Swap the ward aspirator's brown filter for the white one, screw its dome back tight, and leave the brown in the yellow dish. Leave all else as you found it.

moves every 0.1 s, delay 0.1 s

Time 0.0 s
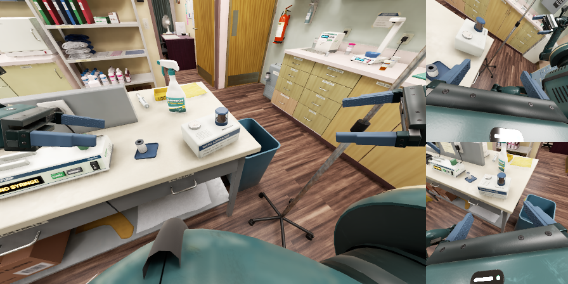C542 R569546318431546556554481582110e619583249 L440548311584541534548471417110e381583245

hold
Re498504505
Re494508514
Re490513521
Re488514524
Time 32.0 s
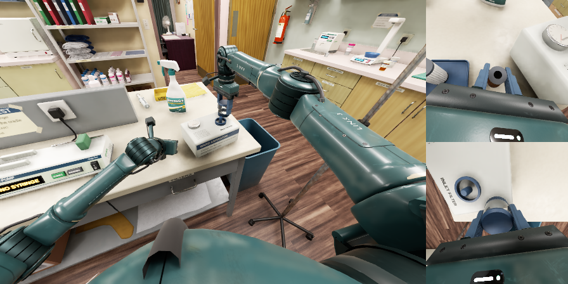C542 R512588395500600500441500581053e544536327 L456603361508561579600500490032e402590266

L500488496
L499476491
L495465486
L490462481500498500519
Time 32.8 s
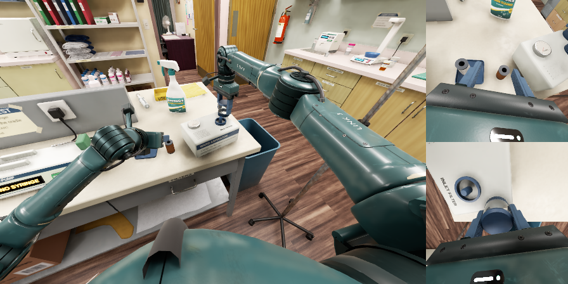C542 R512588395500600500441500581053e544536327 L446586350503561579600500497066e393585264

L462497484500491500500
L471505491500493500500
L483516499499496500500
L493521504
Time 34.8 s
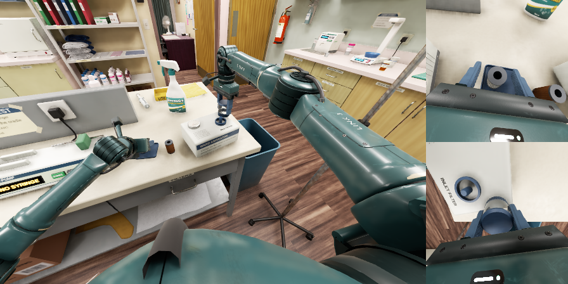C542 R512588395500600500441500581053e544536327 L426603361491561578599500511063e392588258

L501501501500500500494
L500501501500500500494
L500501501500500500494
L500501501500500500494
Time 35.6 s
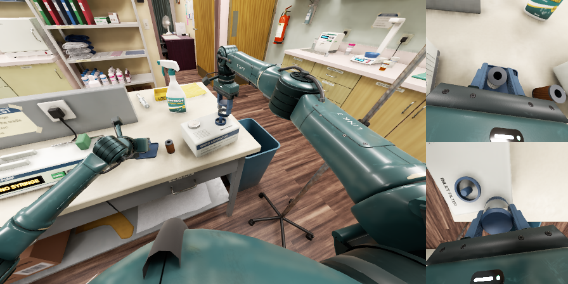C542 R512588395500600500441500581053e544536327 L426603361491562578599500511039e392588258

L500501501500500500494
L501501501500500500494
hold
L500498501
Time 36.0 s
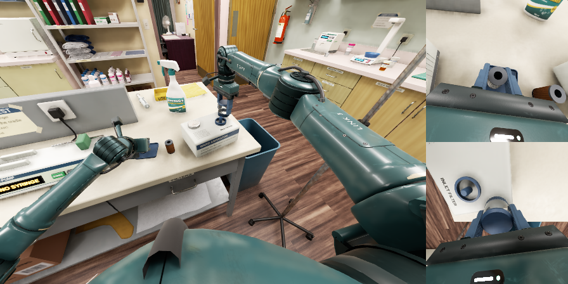C542 R512588395500600500441500581053e544536327 L426603361491561578599500511031e392588258

L500486501500503500494
L501471501500507500500
L502457501499510500500
L506449502499512500500
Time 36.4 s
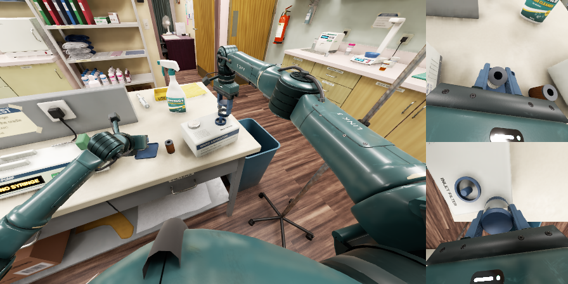C542 R512588395500600500441500581053e544536327 L426597361495561579600500507031e390586258

L518449505500514500500
L532457507500515500500
L547472509500515500500
L556486510500514500500
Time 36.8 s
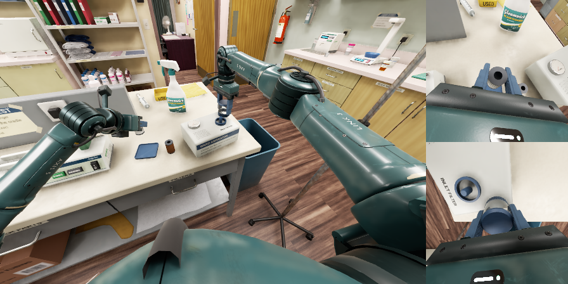C542 R512588395500600500441500581053e544536327 L433577362509561578599500488031e389577266

L560494511500513500500
L560495511500512500500
L560495511500512500500
L559495511500512500500
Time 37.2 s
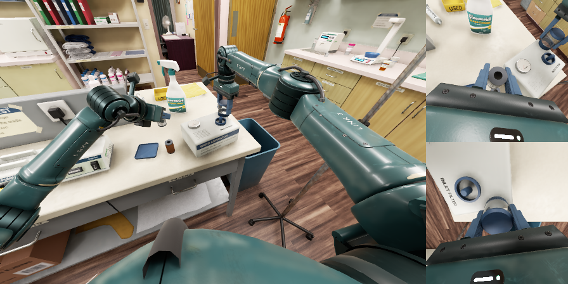C542 R512588395500600500441500581053e544536327 L457572366524561575595500469031e399575278

L558495510500512500500
L555495509500512500500
L544496508500510500500
L530498505500507500500
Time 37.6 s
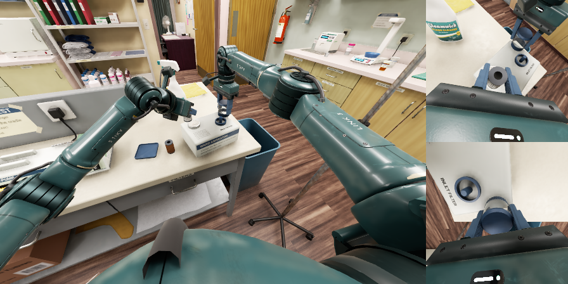C542 R512588395500600500441500581053e544536327 L481570370536561570589500453031e412571288

L515499503
hold
hold
hold
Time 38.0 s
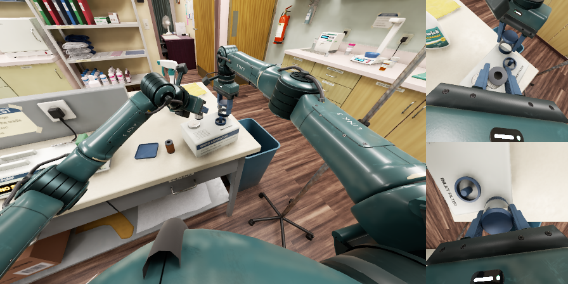C542 R512588395500600500441500581053e544536327 L489569371541561568585501448031e417570290

hold
hold
L500502502
hold
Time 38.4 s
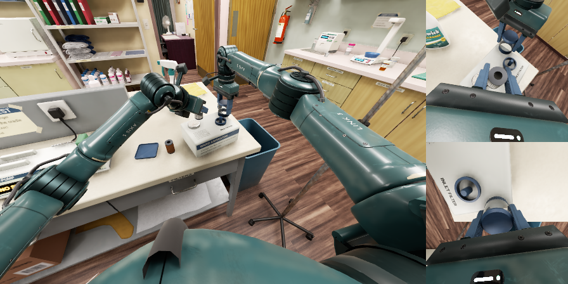C542 R512588395500600500441500581053e544536327 L489569371541561568586500448031e417570290

hold
hold
L512502507
L526503515
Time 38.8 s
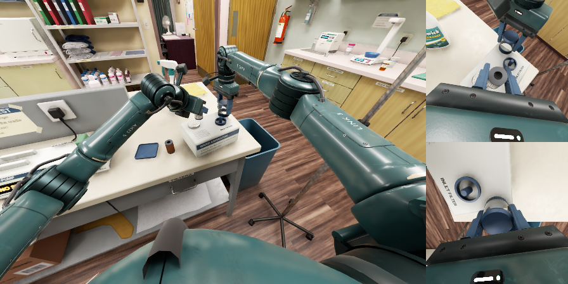C542 R512588395500600500441500581053e544536327 L489569371541561568586500448031e417570290

L539504522
L543505524
L538506521500500500500
L528508516
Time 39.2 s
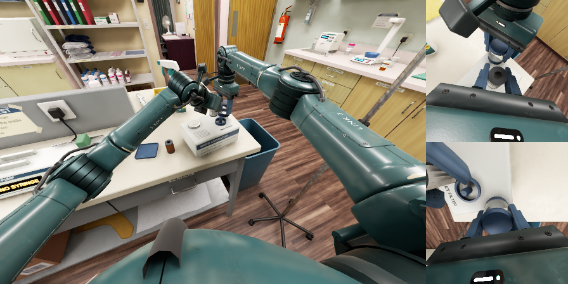C542 R511588395500600500441500581053e544536327 L506571381541562567586500448031e434565296

L515512510
L506517505
L501518502
L500515501
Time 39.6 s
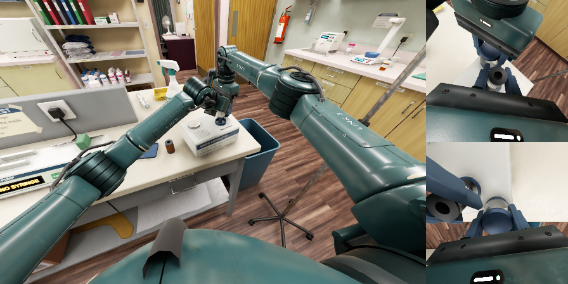C542 R512588395500600500441500581053e544536327 L510576383541561568586500448031e438566296

L499511501
hold
hold
L500515502
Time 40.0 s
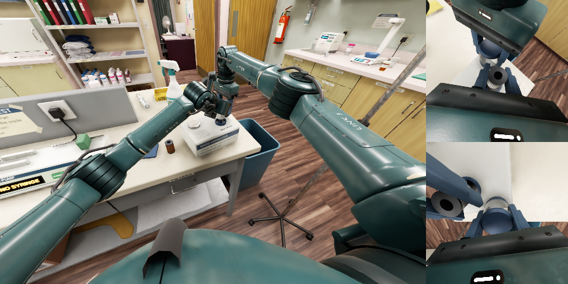C542 R512588395500600500441500581053e544536327 L510577383541560568585500448031e438567296

L500521502
L500525502
L500529502
L500530502
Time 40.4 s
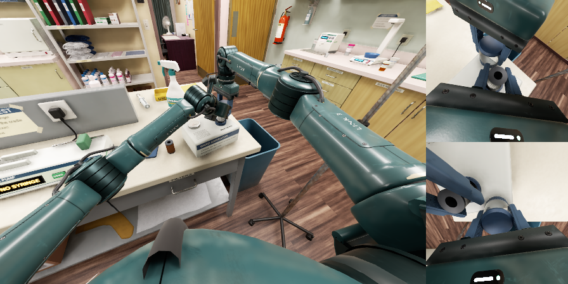C542 R512588395500600500441500581053e544536328 L510580383541560569585501448031e438569296

L500529501
L500524501
L500521501
L500512501
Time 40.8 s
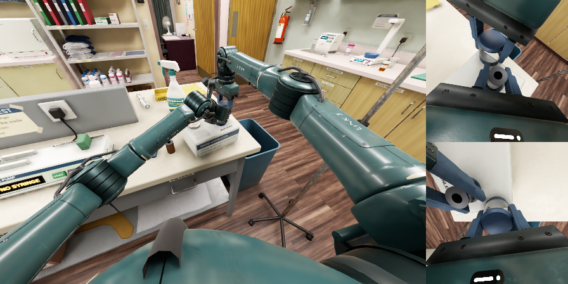C542 R512588395500600501441500581053e544536328 L510583384542559569585500448031e437571295

L500503501
L500501501
hold
L500500501
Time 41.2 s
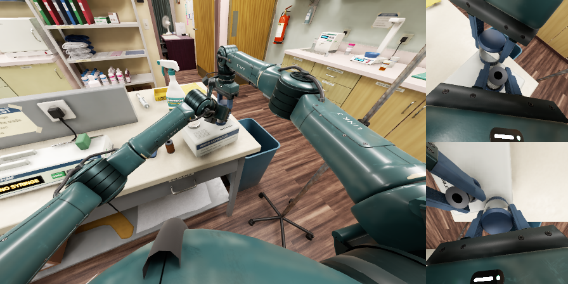C542 R511587395500600500441500581053e544536327 L510583383541561568586500448031e437570295

hold
hold
hold
L500504501
L500507501
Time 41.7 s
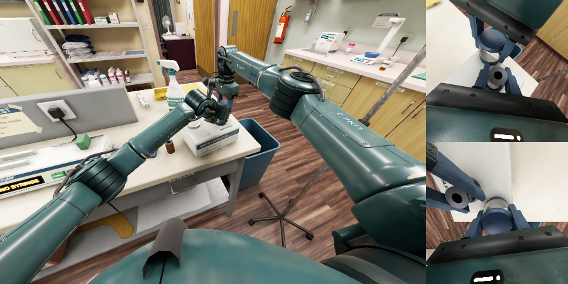C542 R512588395500600500441500581053e544536327 L510583383541561568586500448031e437570295

L500506501
L500504501499500500518
L500503501
R501508501500498500500 L499499500
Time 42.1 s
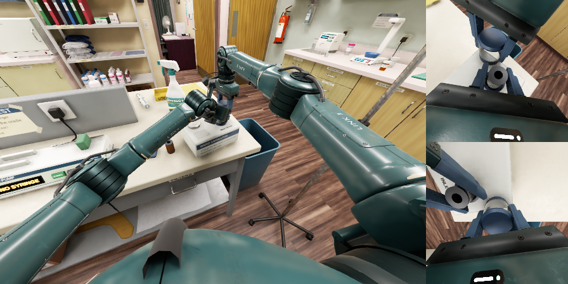C542 R512588395500600500441500581053e544536327 L510584383541561568586500448042e438570295

R502502501500491500500 L495490494
R502494501500481500500 L489481486
R500484499500473500500 L479475479500498500500
R498476496500467500500 L468474476500495500500
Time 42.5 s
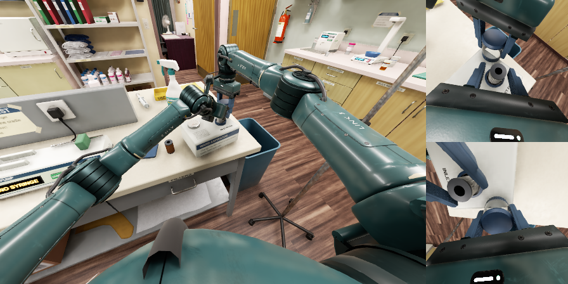C542 R512586395500600500428500569053e544535326 L507578378541561567586500448049e434569294

R498474494500465500500 L457482479500492500500
R499474494500465500500 L450492483500489500500
R499476493500466500500 L446499486500488500500
R498479491500466500500 L447499487500488500500
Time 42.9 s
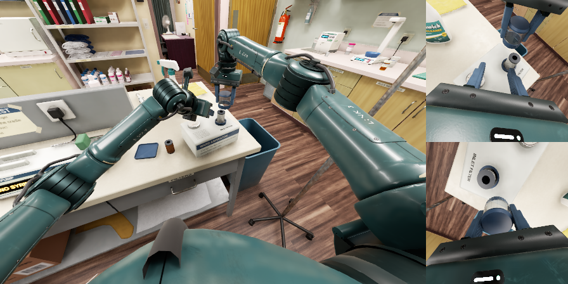C542 R511575393500600500404500527053e545530326 L489572370532561572591500459049e420571291

R497486487500466500500 L457500489499490500500
R495491483500465500500 L469500492499492500500
R495497480500465500500 L484501496
R494500478500466500500 L494501499
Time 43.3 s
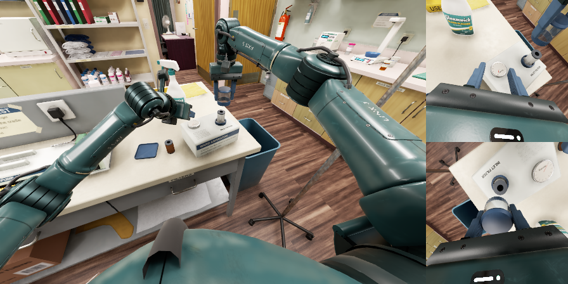C542 R510570387500600500403500477053e552528326 L473571366523561576596500471049e409573285

R494503478500468500500
R495505481500472500500
R496512488500483500500 L500500500
R498517494500493500500
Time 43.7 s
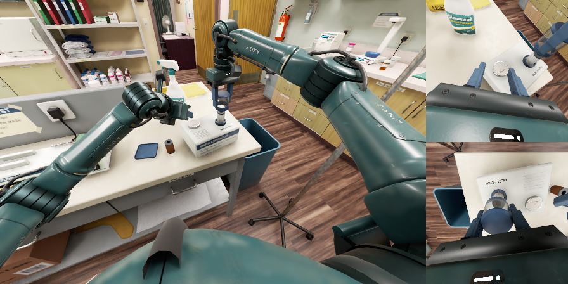C542 R507571378500600500421500439053e560529326 L473571366523562575596500472049e408573284

R499513498
R500505500
hold
R500500500
hold
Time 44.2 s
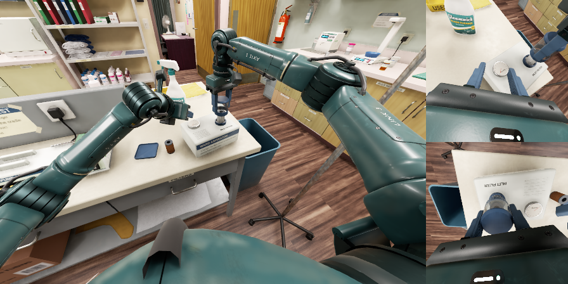C542 R507576377500600500423500436053e562531327 L473571366523562575596500472049e408573284

hold
L500500499
hold
L500500499
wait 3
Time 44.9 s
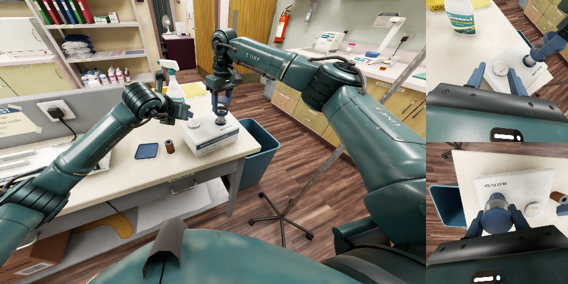C542 R507576377500600500423500436053e562531327 L473571365523562575596500472049e408573284

R500510500
R499519501
R499522501
R500519501
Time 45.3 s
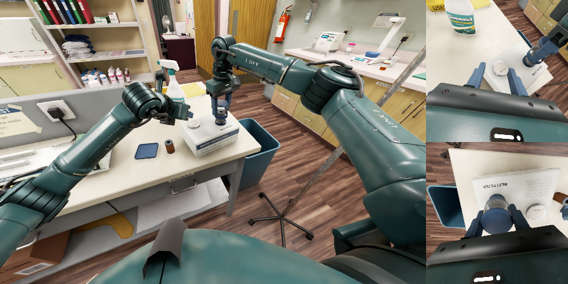C542 R507581377500600500423500436053e562533327 L473571365523562575596500472049e408573284

R500516500
R500513500
R500508500
hold
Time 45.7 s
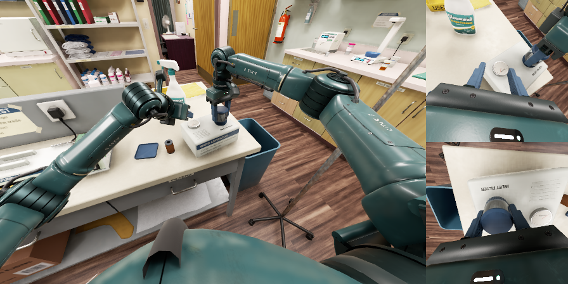C542 R507586377500600500423500436054e562537327 L473571365523562575596500472049e408573284

hold
hold
Re500493500
R499503501e500488499
Re499485499
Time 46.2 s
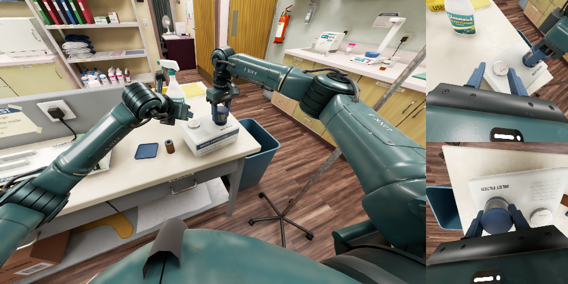C542 R507586377500600500423500436053e563535327 L473571365523562575596500472049e408573284

Re500485498
R499502501e500488498 L500500501
Re499492499
R499502501500503500500
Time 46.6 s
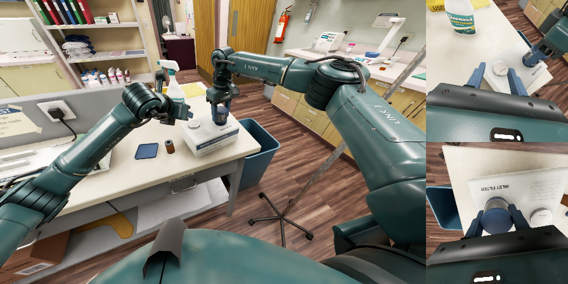C542 R507587377500600500423500437053e562530326 L473571365523562575596500472049e408573285

R499502501500514500500
R499502501500528500500
R499502501500544500500
R499502501500556501500
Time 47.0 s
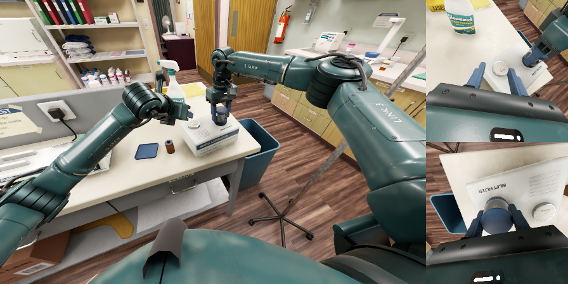C542 R507587377500600500412500453053e562529326 L473571365523562575596500472049e408573285

R499502501500561501500
R498502501500562501500
R498502501500562501500e499495499
R498502501500562501500
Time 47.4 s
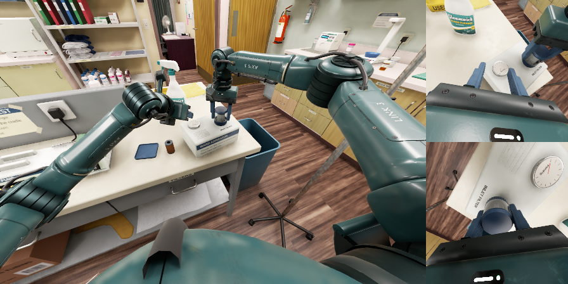C542 R507587377500600500405500532053e562528326 L473571365523562575596500472049e408573284

R498502501500562501500
R498502501500562501500
R498502501500562501500
R498502501500562501500
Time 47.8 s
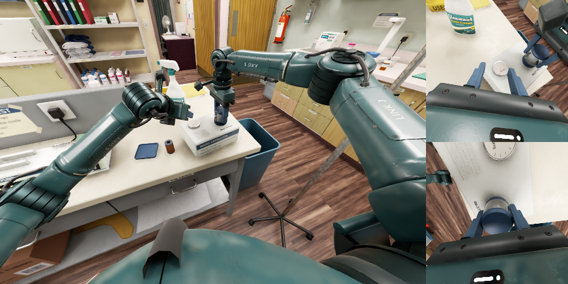C542 R507587377500600500464501593053e562526326 L473571365522562575596500472049e408573285

R498502501500562501500e498494499
R498502501500562501500
R498502501500562501500
R498502501501562501500
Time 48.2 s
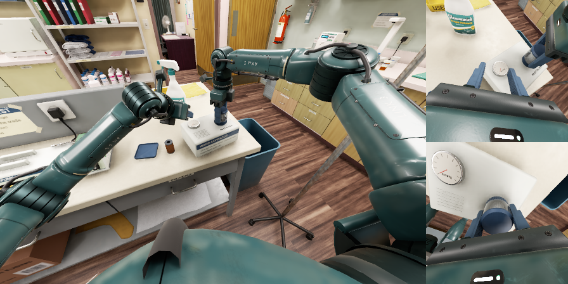C542 R507587377500600499549500587053e561524326 L473571365523562575596500472049e408573285

R497502501501562501500
R497502501500562501500
R497502501500562501500
R498502501501562501500
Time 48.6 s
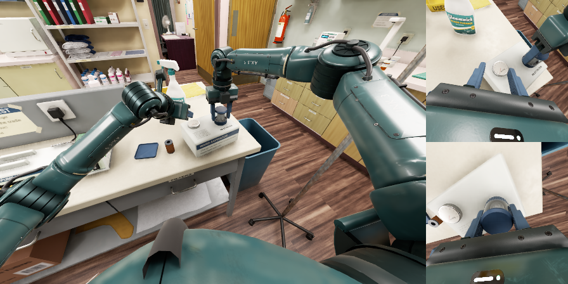C542 R507587377500600499600500507053e560522325 L473571365523562575596500472049e408573285

R498502501501562501500e497491499
R497502501500562501500
R497502501500562501500
R497502501500562501500
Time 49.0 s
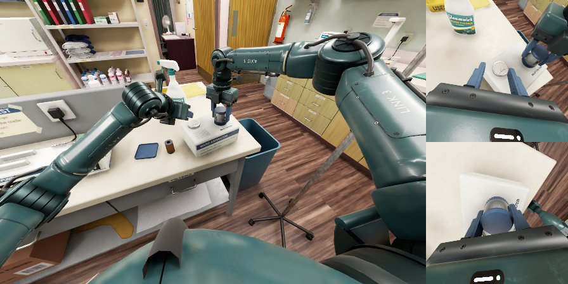C542 R507587377500600499577499436053e560520325 L473571366523562575596500472049e408573285

R497502501500562501500
R497502501500562501500
R497502501500562501500
R497502501500556501500
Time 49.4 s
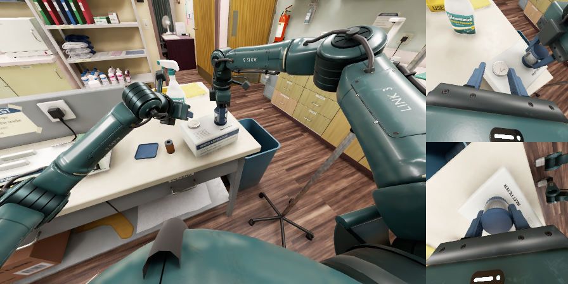C542 R507587377500600500500500400053e559518324 L473571365523562575596500472049e408573285

R497502501500541501500e495493498
R496502500500526501500e490487496
R495503499500519501500e479476491
R495502499500516501500e473473489
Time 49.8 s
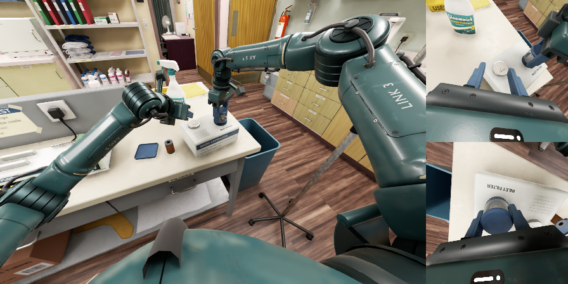C542 R507587377500600500443500418053e556514323 L473571365522562575596500472049e408573285

R495502500500510501500e480483492
R496502500500504501500
hold
hold
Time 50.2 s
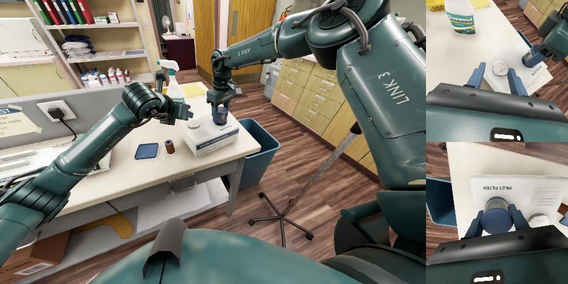C542 R508587378500600500431500428053e549507320 L473571365522562575596500472049e408573285

R495502500500500501511
hold
hold
R500500500
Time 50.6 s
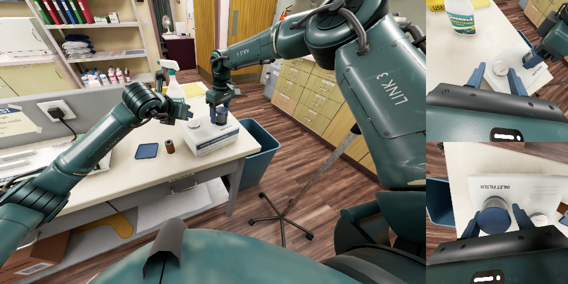C542 R507588377500600500431500428064e549507320 L473571365523562575596500472049e409573284

R501499500500496500500
R501499500500479500500e511508504
R500499500500461500500e521519509
R502499500501449500500e525525511
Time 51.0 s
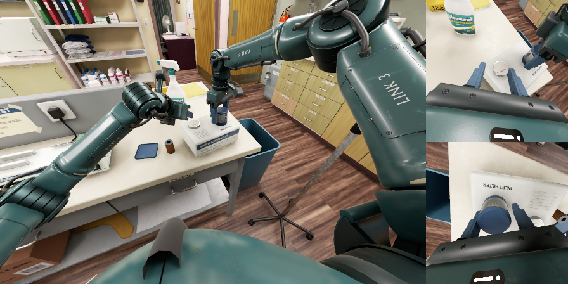C542 R507587377500600500446500416064e551508320 L473571365523562575596500472049e409573284

R502499501501443500500
R501500501501440500500
R499500500500439499500
R500500500500440499500
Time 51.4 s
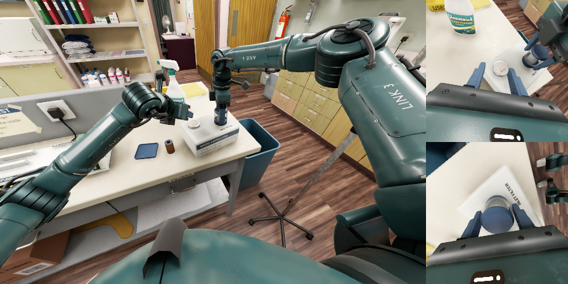C542 R507587377499600500525500403064e558516323 L473571365523562575596500472049e408573284

R500500500500440500500
R501500500500439500500
R500500500501439500500
R500500500501440500500
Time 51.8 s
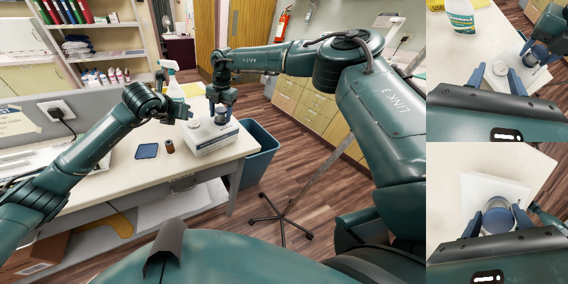C542 R507587377500600500594500466064e560519324 L473571365523562575596500472049e408573284

R500501500500440500500
R500501500500439500500
R500500500500439500500e500502501
R500500500500439500500
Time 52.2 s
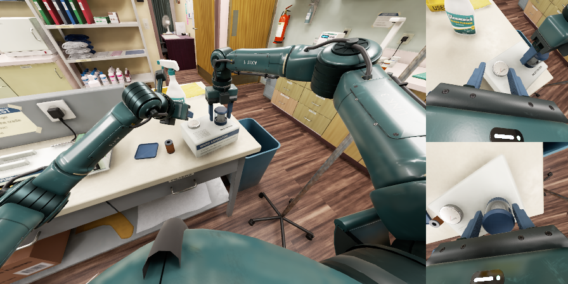C542 R507587377500600500592501540064e560522325 L473571365523562575596500472049e408573284

R500499500501440500500
R500500500501440500500
R501500500501439500500
R500500500500439499500
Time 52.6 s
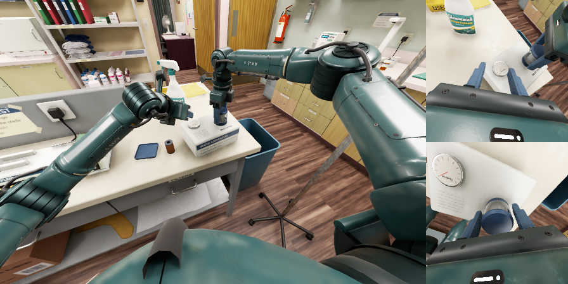C542 R507587377499600500519500598064e561524325 L473571365523562575596500472049e408573284

R500501500500440499500
R500500500500440500500
R501500500500440500500
R501500500500439500500e500500500
